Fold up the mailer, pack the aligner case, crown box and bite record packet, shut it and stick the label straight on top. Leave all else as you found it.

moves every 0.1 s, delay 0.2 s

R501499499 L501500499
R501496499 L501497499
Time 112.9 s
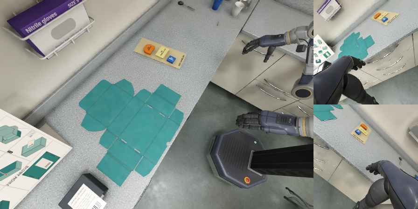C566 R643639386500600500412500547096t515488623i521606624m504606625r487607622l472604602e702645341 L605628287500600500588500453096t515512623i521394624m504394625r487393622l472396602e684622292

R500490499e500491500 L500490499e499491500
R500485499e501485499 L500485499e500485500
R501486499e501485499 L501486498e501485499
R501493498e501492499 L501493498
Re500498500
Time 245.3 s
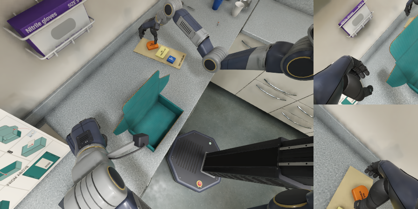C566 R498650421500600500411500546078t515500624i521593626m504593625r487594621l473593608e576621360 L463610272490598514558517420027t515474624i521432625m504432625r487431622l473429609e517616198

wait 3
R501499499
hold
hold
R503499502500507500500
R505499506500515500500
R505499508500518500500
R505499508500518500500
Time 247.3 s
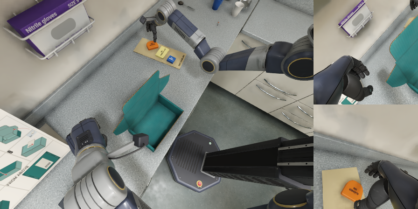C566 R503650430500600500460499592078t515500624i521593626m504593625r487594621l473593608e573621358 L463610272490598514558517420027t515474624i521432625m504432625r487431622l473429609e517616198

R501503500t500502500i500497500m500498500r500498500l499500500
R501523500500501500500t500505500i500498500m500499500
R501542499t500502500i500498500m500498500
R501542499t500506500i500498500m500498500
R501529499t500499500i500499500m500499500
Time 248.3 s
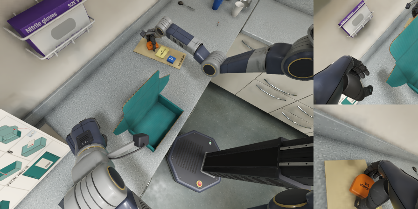C566 R503668430500600500461500592073t515503624i521590626m504591625r487592621l473591608e575624356 L463610272490598514558517420027t515474624i521432625m504432625r487431622l473429609e517616198

Rt500512500i500489500m500488500r500487500l500488501
Ri500489500m500488500l500489500
Rt500511500i500489500m500488500r500488500
Rt500501500i500500499m500501500r500497500l500501499
Rt500509499i500498499m500500499
Rt501517498i500495499m500499499
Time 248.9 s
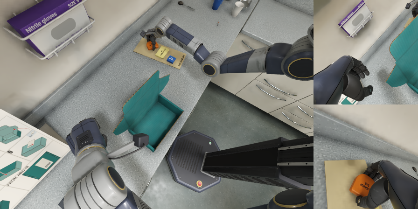C566 R503668430500600500461500592056t515510625i521581626m504581626r487578621l473579609e575624356 L463610272490598514558517420027t515474624i521432625m504432625r487431622l473429609e517616198

Rt501518498i500492500m500497499r500498500
Rt500518498i499489500m500493500l500498500
Ri499488499m500492499l500497500
hold
R502496500r501497500
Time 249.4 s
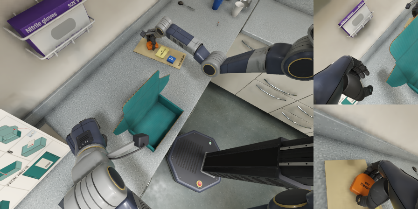C566 R503668430500600500461500592055t516513624i521582625m504583625r487579622l473580609e575624356 L463610272490598514558517420027t515474624i521432625m504432625r487431622l473429609e517616198

R502489500
R501471499
R500459499
R500470499
R501489499
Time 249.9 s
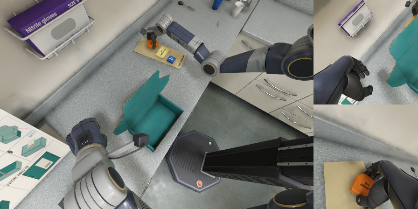C566 R503660430500600500461500592055t515512624i521581625m504582625r488578622l473578609e574622357 L463610272490599514558517420027t515474624i521432625m504432625r487431622l473429609e517616198

hold
hold
hold
R506487481500494500500
R511476462500489500500
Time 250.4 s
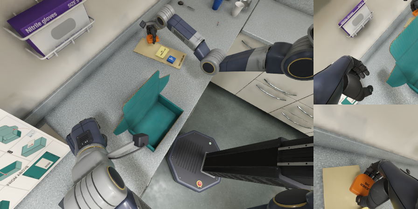C566 R503655430500600500461500592055t515512624i521581625m504582625r488578622l473578609e573622357 L463610272490599514558517420027t515474624i521432625m504432625r487431622l473429609e517616198

R514473453500488500500
R513474452500490500500
R511477451499494499500
R510480450499497499500
R510480450
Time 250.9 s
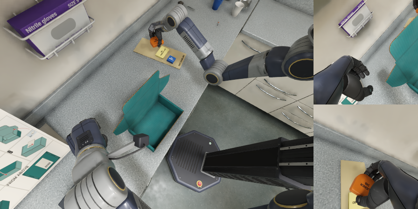C566 R509642407499600501446499584055t515512625i521581625m504582625r488578622l473578609e580632348 L463610272490598514558517420027t515474624i521432625m504432625r487431622l473429609e517616198

R511480450499499499500
R511480449499499499500
R511479450500499500500
R510479450500498500500
R510481452t499519497i500490499m501494499r500497499
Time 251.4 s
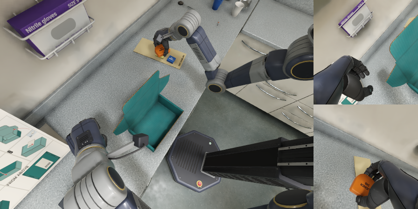C566 R515631380499600501444499583055t515512625i521581625m504582625r488578622l473578609e582636339 L463610272490599514558517420027t515474624i521432625m504432625r487431622l473429609e517616198

R509485461
R507488470
R505489475499499499500e490497491
R505489476e485498470
R506488473e483497450
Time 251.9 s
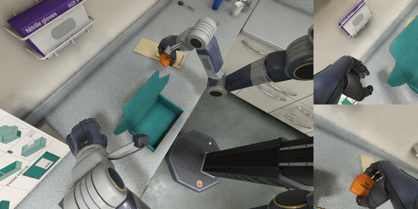C566 R520623360500600501443499582055t515512624i521581625m504582625r487578621l473578609e579636334 L462610272490598514558517420027t515474624i521432625m504432625r487431622l473429609e517616198

R507488469500499500500e485494444
R507488468e489492448
R508485463e491488446
R509482457500499499500e495483441
R503494454500497499500e509488445
